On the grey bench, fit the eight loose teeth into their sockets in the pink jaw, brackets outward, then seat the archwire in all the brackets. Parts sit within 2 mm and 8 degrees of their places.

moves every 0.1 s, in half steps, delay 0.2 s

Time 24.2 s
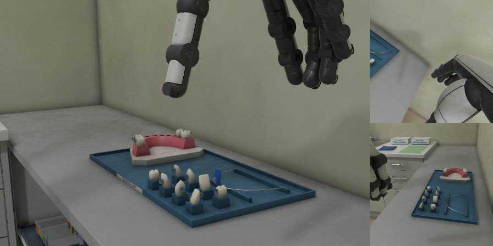C511 R514515375500600499587501550136t521485675i530648677m506649678r482650673l460647646e388432358

hold
R500504500500498500500t500506501i500494501m500494500r500494500l500496502
R501514502500496500500t500511501i500489501m500488500r500488500l500492504
R505536511500486500500t500511501i500488500m500488500r500488500
R509560522500474500500t500512500i500489500m500488500r500488500
R517564536500462500500t500512500i500488500m500488500r500488500l501497502
R524552551502452499500t500512500i500488500m500488500r500488500l501496502
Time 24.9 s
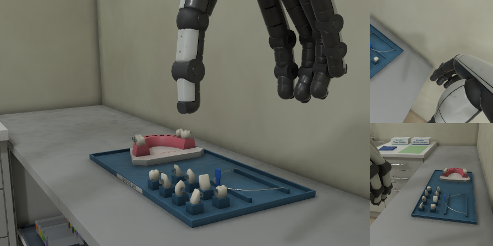C511 R516523378500600499581501559114t521498677i530633678m506635678r482635673l460639650e393431358

R529532564502446499500t500512500i500489500m500488500r500488500l500496502
R532516571502446499500t500511500i500488500m500488500r500488500l500494503
R533516573502446499500t500510500i500488500m500488500r500488500l500492503
R531532567502446499500t500509500i500488500m500488500r500488500l501490503
R524550553502450499500t500509500i500488500m500488500r500488500l500489501
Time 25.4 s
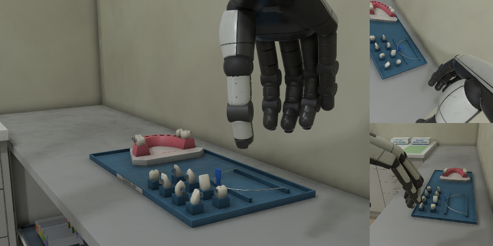C511 R524532395500600498542502591075t521517677i530613678m506614678r482615673l461629654e418434359

R517562541503458501500t500509500i500488500m500488500r500488500l499492499
R509554527504470500500t500509500i500488500m500488500r500488500l499495498
R505532511504486498500t500509500i500488500m500488500r500488500l500493499
R499512503502494499500t500510500i500494500m500495500r500495500l500488500
Rt500510500i500495500m500495500r500495500l500487500
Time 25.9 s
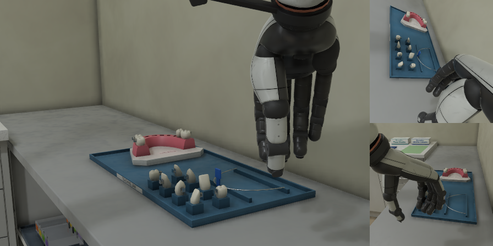C511 R529545405500600499510501600041t521531677i530594678m506595678r482595673l461614655e436441362

R498500501t500499500i500498500m500499500l500487500
Rt500506498i500494499m500495499l500488500
Rt500503500i500499500m500498500l500499500
Ri500501500m500499500l500497500
Rt500502501l500497500
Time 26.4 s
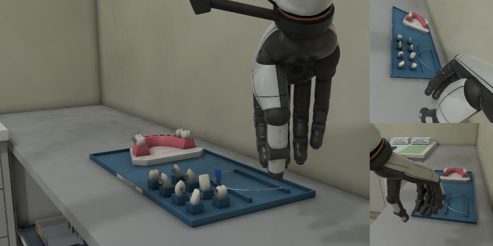C511 R529546405500600500509500600027t521540676i530587678m506589678r482590673l461595655e437441362

R497496497t500505498i500498499m500499499
Rt500502500i500501500m500501500
Ri500501500m500501500
hold
hold
B500501500
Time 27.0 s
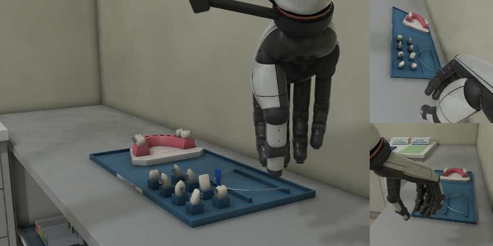C511 R528545405500600500509500600024t521544677i530589678m506590678r482590673l461593655e437441362

B502508500
B505521500
B509535500
B512547501
R497498503 B513554501
B514558501
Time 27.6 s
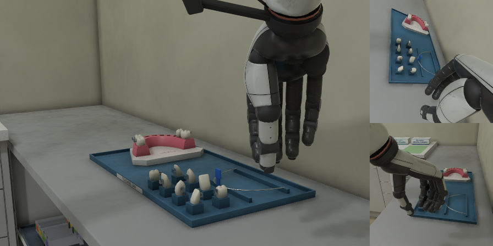C511 R525545415500600500509500600024t521544677i530589678m506590678r482590673l461593655e433441376

B514556501
B513553500
B511546500
B508535501
B505522501
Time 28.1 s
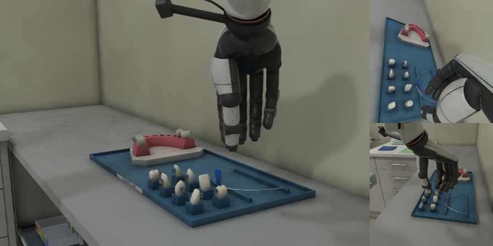C511 R517545444500600500509501600024t521544677i530589678m506590678r482590673l461593655e425441400

hold
hold
hold
hold
hold
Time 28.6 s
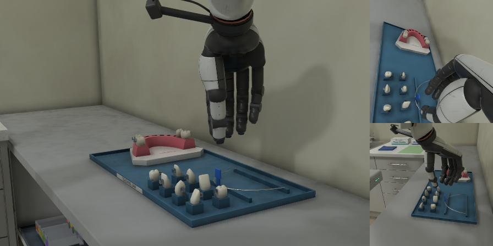C511 R514545453500600499509501600024t521544677i530589678m506590678r482590673l461593655e422441410

hold
hold
R497486499498502501500t500502500i500498500m500498500r500499500l500499500
R497470499496506502500t500504499i500499500m500499500
R495446498492518501500t500501500i500499500m500499500r500499500
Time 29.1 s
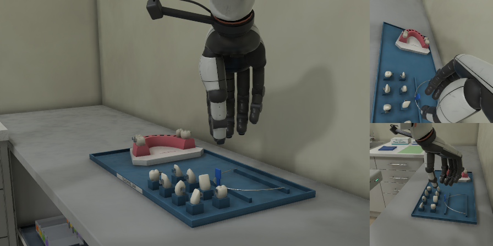C511 R514545454500600499509501600024t521544677i530589678m506590678r482590673l461593655e422441411

R493434494486528502500m500499500
R490444491480538500500
R487468486479548496500
R481486480479552491500
R479492476481550486500
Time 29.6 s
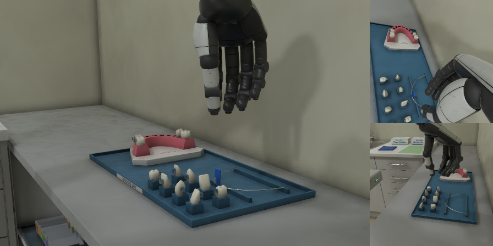C511 R512532451496599486539515591021t521545677i530588678m506588678r482589673l460592655e409435411

R478496474484546483500
R476498473486544482500
R476500473490540481500
R478500474491538480500
R482502477494536481500
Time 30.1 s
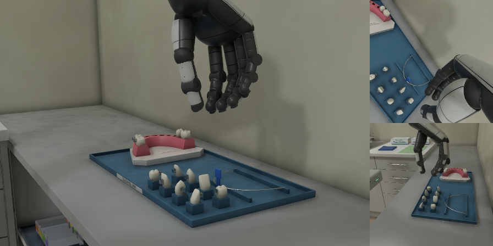C511 R507531443501596473576517562021t521545677i530588678m506587678r482589673l460592655e390432409

R483502481498532479500
R484504483500530478500
R486504487500528480500
R489504489502524484500
R492504492500516489500
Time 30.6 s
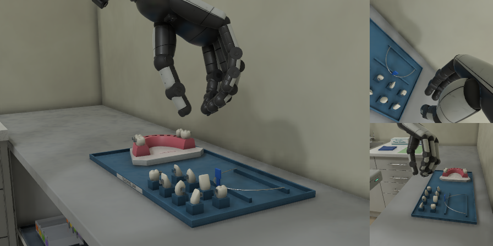C511 R503532438509595471593502537021t521545677i530588678m506587678r482589673l460592655e380431405

R496504495500508494500
hold
hold
hold
hold
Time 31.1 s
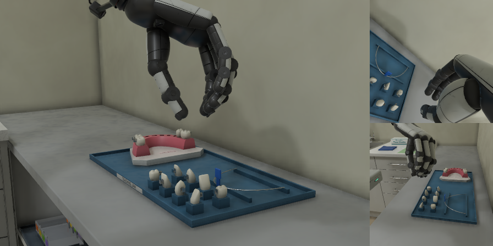C511 R503532437513595471596495528021t521545677i530588678m506587678r482589673l460592655e377431404

hold
hold
R499500498
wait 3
R500506500
R500518500e500518500
R499534498e497536499
R499544498e500544500
R499552498e503542501
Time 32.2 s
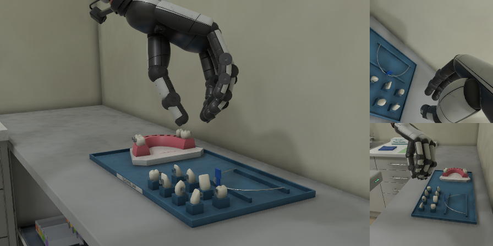C511 R503537437513595470596495528021t521545677i530588678m506587678r482589673l460592655e377435404

R500546500e503540501
R500540500e500540500
R500536500e497540499
R499540498e500542500
R499540498e497542499
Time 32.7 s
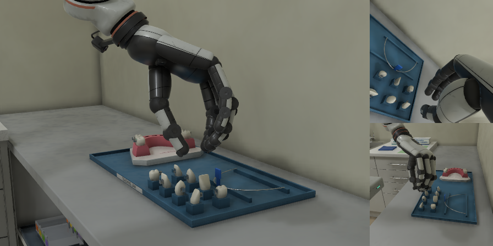C511 R503548437513595470596495528021t521545677i530588678m506587678r482589673l460592655e378444404

R499536498e497542499
R500530500e495542498
R500512500e495526498
hold
hold
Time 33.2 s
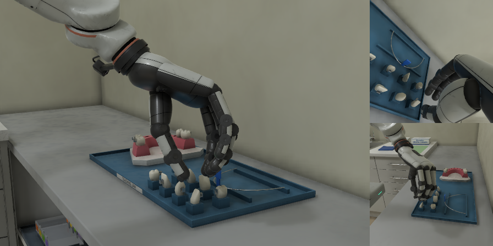C511 R503558437513595470596495528021t521545677i530588678m506587678r482589673l460592655e377457404

hold
hold
R499508498
R501516497499502498500
R501524497
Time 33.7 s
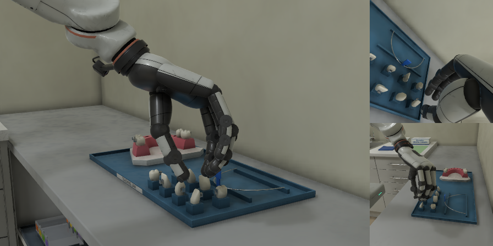C511 R503558437513595470596495528021t521545677i530588678m506587678r482589673l460592655e377457404

R500526500
R500526500
R499524498
R499518498
R499510498
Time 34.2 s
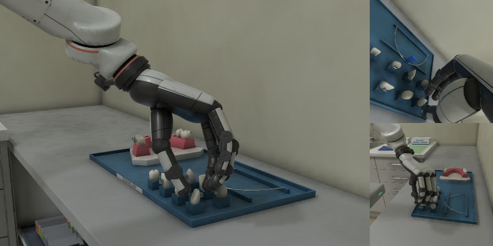C511 R503565437514594470596495527021t521545677i530588678m506587678r482589673l460592655e381457406

R500504500
R500502500t500502500i500498500m500498500r500498500l500498500
Rt500503499i500499500m500499500
R500500500t500505499i500499500r500496500l501496500
R502500499t500505499i500499500
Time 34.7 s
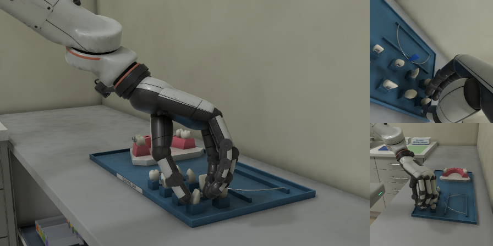C511 R503567437514594470596495527018t522547676i530587678m506586678r482587673l460590655e381457406

R503500501t500500501m500498500l500498500
Rt500499500m500499500r500497500l500497500
Rt500501500
hold
Rt500502500i500499500m500499500r500498500l500498500
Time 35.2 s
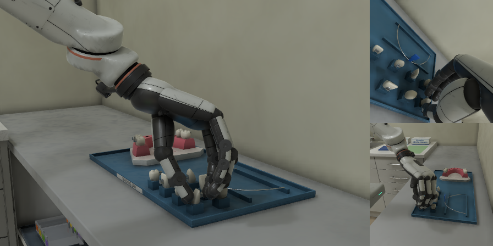C511 R503567437514594470596495527015t521549676i530585678m506585678r482582673l461585655e382457406

hold
R499496498t500502499i500498500
R499494498t500503499m500499500r500499500l500499500
R502490499
R500484500
R499478498t501502500
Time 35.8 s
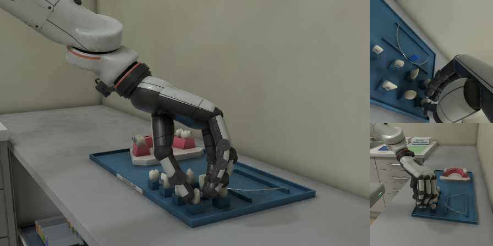C511 R503567437514594470596495527012t521550676i530584678m506584678r482580673l461583655e381457406

R499474498i500498499
R499472498r500499500l500499500
R500472500m500499500
R500474500
R500478500
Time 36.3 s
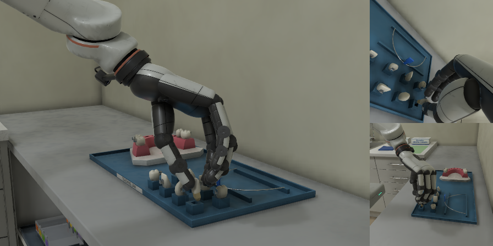C511 R503560437514594470596494527011t521551676i530584677m506584678r482579673l461582655e378457404

hold
R499496498
hold
hold
R498486505500498500500
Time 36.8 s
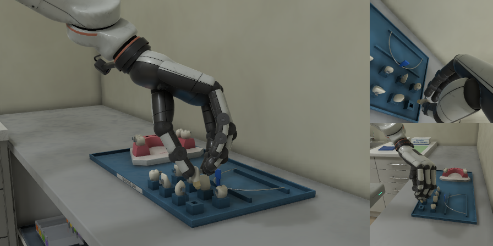C511 R503557437514594470596495527010t521551676i530584677m506583678r482579673l461582655e377457404

R496472517501496502500
R492462542499490503500
R486464571499482503500
R482476597498476505500
R478492611496470506500t500502499i500498500
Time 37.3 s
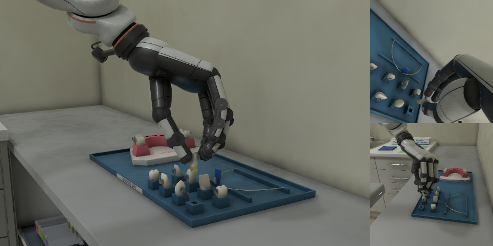C511 R502551444515594470594496532010t521551676i530584677m506583678r482579673l461582655e376457403

R477500620496468506500t500503499
R477502620499468507500
R477502620499468507500
R478500622498468505500i500497499
R476500623498468505500
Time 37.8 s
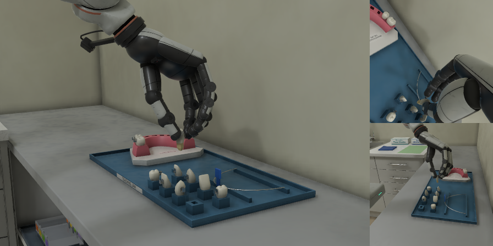C511 R497549475518594470582503557010t521552676i530584678m506583678r482579673l461582655e384457408

R474502624498468505500
R476502623497468503500
R477500620497468503500
R477500620497468503500
R477500620497468503500
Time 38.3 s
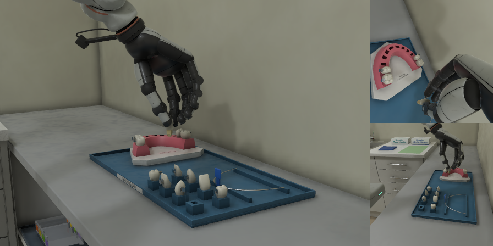C511 R491549512523593471559510580010t521552676i530583678m506583678r482579673l461582655e397460424

R476500619497468503500
R478500607499472503500
R483500583501478502500
R490502554500484500500
R495510528
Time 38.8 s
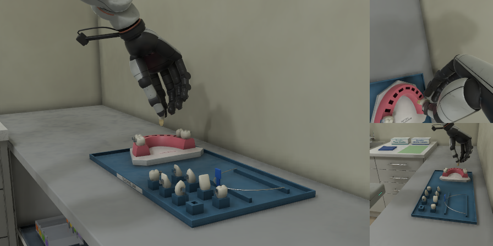C511 R486549542528592473535516592010t521552676i530583678m506583678r482579673l461582655e405467442

R499522509
R500524500
R500520496t501502500
R500508496
Rm500499500l500499500
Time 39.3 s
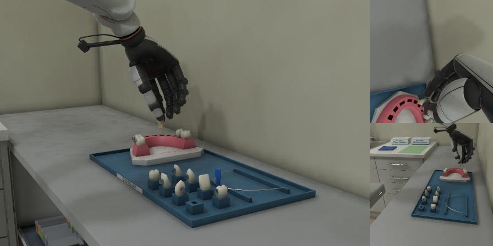C511 R485554547529592474532516593010t521552676i530583678m506583678r482579673l461582655e406469445

R499498498t501503499r500499500
hold
hold
R501496497503500501500
R503496497504500500500
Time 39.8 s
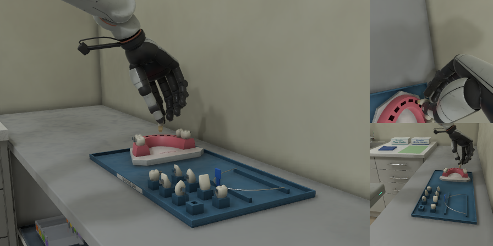C511 R485555547529592474532516593009t521552676i530583678m506582678r482578673l461581655e406469445

R502502495504500498500
R500508496
R499510498
R499510498
R498508496
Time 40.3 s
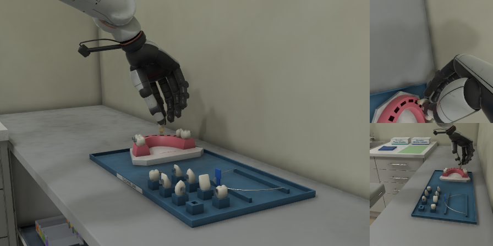C511 R486556546530593476532514594009t522552676i530583678m506582678r482578673l461581655e406469444

R500508496
R501508497
R499510498
R499508498
R499504498
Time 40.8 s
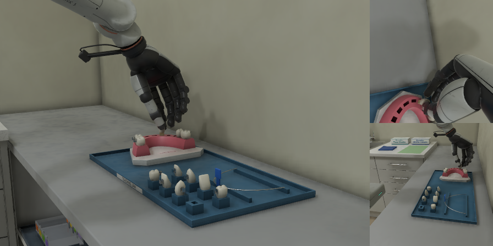C511 R486559546529593476532514594009t522552676i530583678m506582678r482578673l461581655e407469445

R498502496
R498502496i499497499
hold
hold
hold
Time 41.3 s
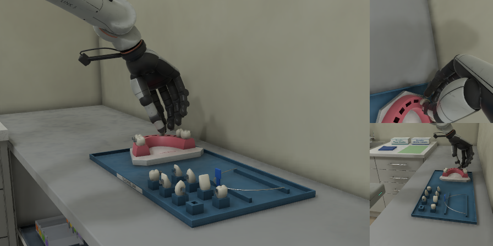C511 R486561546530593476532514594009t521552676i529583678m506582678r482578673l461581655e407469445

hold
hold
R500496496
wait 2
R499498498
hold
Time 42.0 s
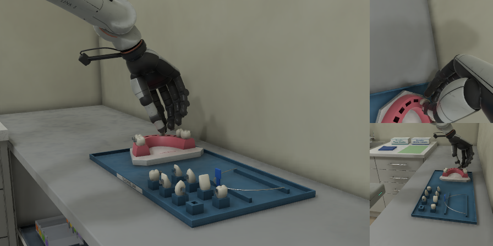C511 R486561546530593476532514594009t522552676i529583678m506582678r482578673l461581655e407469445

Rt500501500i500498500
Rt501500500i500501500
Rt500499500m500501500r500501500l500501500
Rt500498500i500502500m500502500r500502500l500502500
Rt500497500i500502500m500503500r500503500l500503500
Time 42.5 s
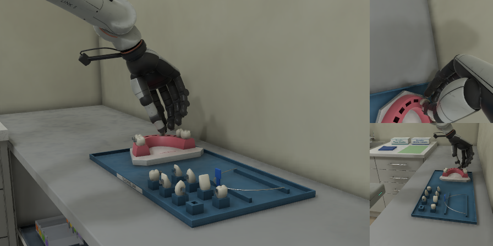C511 R486561546530593476532514594010t522551676i529584678m506582678r482578673l461581655e407469445

Rm500503500r500503500l500503500
Rt500498500m500503500r500508500l500507500
hold
R499496498t500497500i500502500m500503500r500506500l500506500
hold
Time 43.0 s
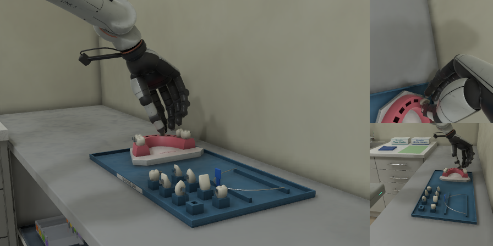C511 R486561546530593476532514594017t521548676i529586678m506586678r482585673l461587655e407469445

R498490496
R498478496
R501462497502502499500t500499500i500501500m500501500r500501500l500501500
R500450496
R501456491500510500500
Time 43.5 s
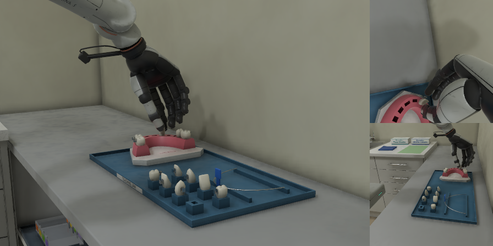C511 R486557546530593476532514594021t521545676i529588678m506589678r482589673l461592655e406469444

R502476484500524500500
R505492470500540500500
R508498451500554500500
R511498428500566500500
R515498411499570498500
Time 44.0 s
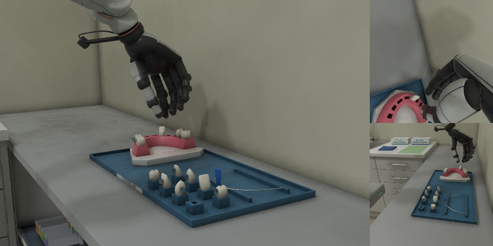C511 R486550541523593471553513584023t521545676i529589678m506589678r482590673l461593655e404468443

R517498395499570498500
R518498384499572498500
R519498375497572499500
R519498375496570500500
R519500375496570500500
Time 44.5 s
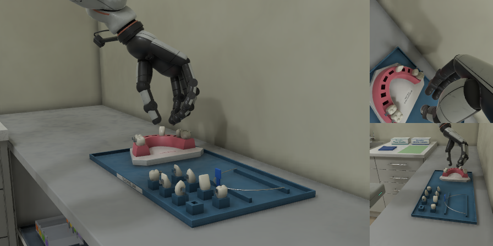C511 R489550514501594465594511533023t521544676i529589678m506589678r482590673l461593655e402464436

R519500370496574500500
R519500370496572500500
R517498371494572500500
R517498376494570500500
R516500378496570500500
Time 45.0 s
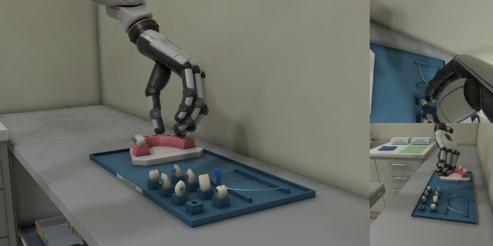C511 R493550480480594473594510466023t521544676i529589678m506589678r482590673l461593655e405463430

R514500388496572502500
R512498406494570502500
R511500424494564500500
R505504446494552502500
R500514465496538502500
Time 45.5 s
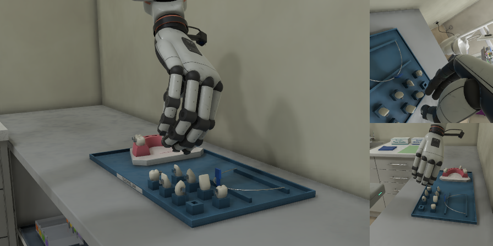C511 R496550452467594491552510415023t521544676i529589678m506589678r482590673l461593655e413465427

R500532480496522502500
R499536492498508501500
R498530496498502501500
R498516496
R499506498
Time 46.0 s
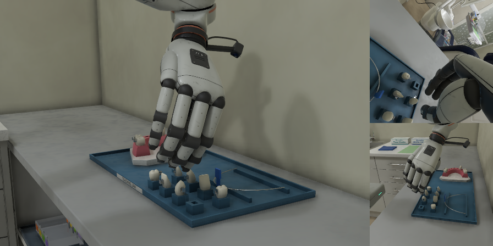C511 R497555447465594498530509405023t521544676i529589678m506589678r482590673l461593655e418467428

hold
hold
hold
R497504499
R497512499
R497520499
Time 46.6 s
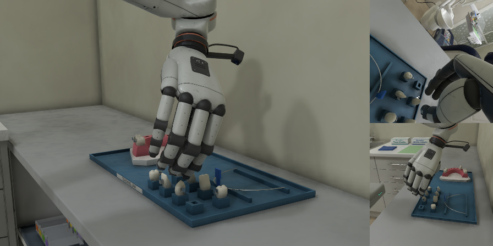C511 R497558446465594497529508405023t521544676i529589678m506589678r482590673l461593655e419468428

R499524498
R499522498
R497520499
R497514499
R499508498
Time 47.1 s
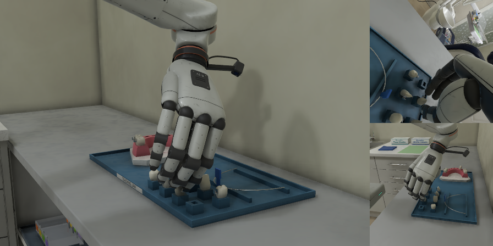C511 R497564447465594497529508405023t521544676i529589678m506589678r482590673l461593655e420468429

R499504498
R499502498t500501500i500498500m500498500r500498500l500498500
Rt500502500i500499500m500499500
R498498496t500501500i500499500m500499500r500498500
Rr500497500l500498500
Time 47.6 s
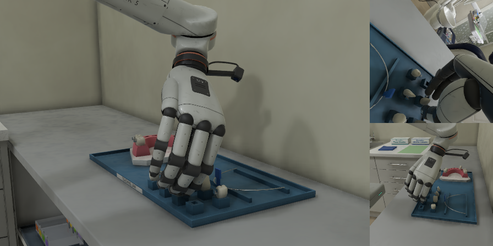C511 R497566447465594497529508405022t521545676i529588678m506588678r482589673l461591655e420469429

R500498496t500503500i500498500m500499500r500498500
Ri500496500m500496500r500496500l500496500
Ri500496500m500496500r500495500l500495500
Rt500503500i500495500m500496500r500495500l500495500
Rt500498500i501500500m500496500r500495500l501495500
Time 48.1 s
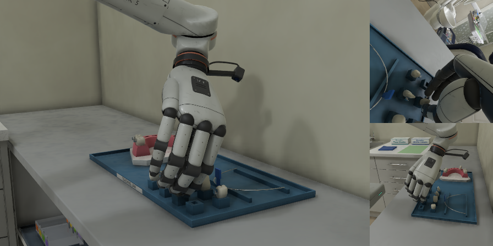C511 R497566446465594497529508405015t521548676i529585678m506585678r482583673l460586655e420469429

Rm500496500r500495500l501495500
Rm500495500r500495500l500495500
Rm500495500r500495500l500495500
Rm500495500
Rm500495500
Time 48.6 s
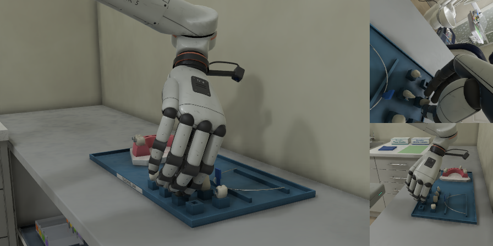C511 R497566446465594497529508405014t521546676i530585678m506579678r482576673l461579655e420469429

Rt500504500i499497500m500501500r500502500l500501500
Rt500502500m500498500r500500499l500501500
Rt500505500i500494500m500499500l500499500
Rt500503500i500498499m500499500r500499500l500499500
Rt501505499i500497499
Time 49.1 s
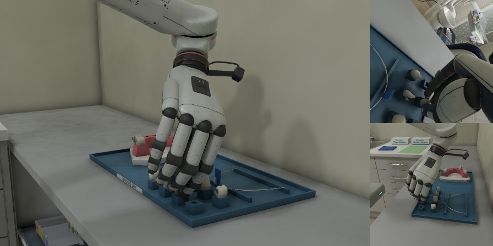C511 R497566446465594497529508405009t521548677i530583679m506574678r482574672l461577655e420469429

Ri500497498
R497496499t501507499i500495499m500497500r500498500l500498500
R497494499
R499488498i499494499
R499484498
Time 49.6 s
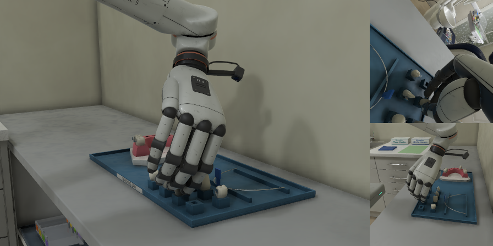C511 R497566446465594497529508405007t521550677i530584679m506573678r482573673l461575655e420469429

R499480498
R497476499
R497470499
R499470498
R499474498
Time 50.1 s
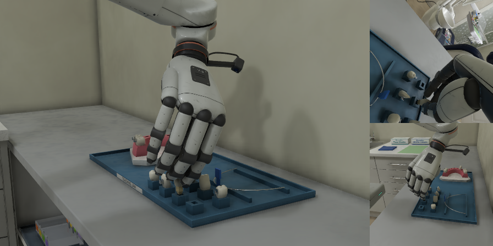C511 R497560446465594497529508405006t521550677i530583679m506571678r482572673l461575655e419468428

R499478498
R497486499
hold
hold
hold
